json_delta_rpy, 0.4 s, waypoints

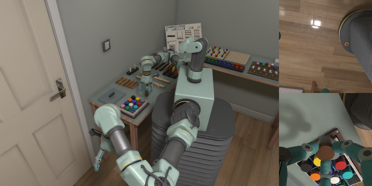R 329 -301 104, 0 0 -100, -14 99 0, 25, tips 0 -20 146, 18 10 146, -17 10 146. L 307 402 266, 0 0 -100, 35 -94 0, 142, tips 0 82 147, 71 -41 147, -71 -41 147. Base. Camera 70 852 966, 21 -77 -60, -97 -25 -2

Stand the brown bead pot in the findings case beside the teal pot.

{"right": {"position": {"x": 63.4, "y": 152.8, "z": -2.3}, "rotation": {"roll": 0.1, "pitch": 0.0, "yaw": 16.1}, "grip": 0.07, "thumb": {"thumb_x": 0.0, "thumb_y": 7.7, "thumb_z": -3.2}, "index": {"index_x": -10.0, "index_y": -5.9, "index_z": -4.9}, "middle": {"middle_x": 10.8, "middle_y": -6.2, "middle_z": -5.1}}, "left": {"position": {"x": 0.0, "y": 1.0, "z": -0.4}, "rotation": {"roll": -0.1, "pitch": 0.0, "yaw": 0.0}}, "base": {"forward": -0.1, "left": 0.0, "turn_left": 0.0}}
